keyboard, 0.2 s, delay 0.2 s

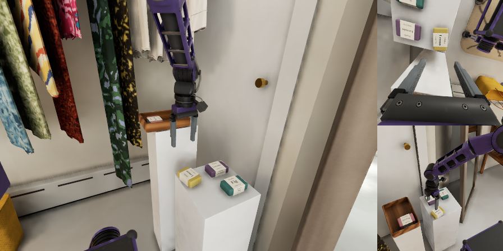R -11 282 548, -2 100 3, -82 0 -58, 72. Camera 1070, 1 38 93, 100 -3 0

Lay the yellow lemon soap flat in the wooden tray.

> d2 f27 s2 q2
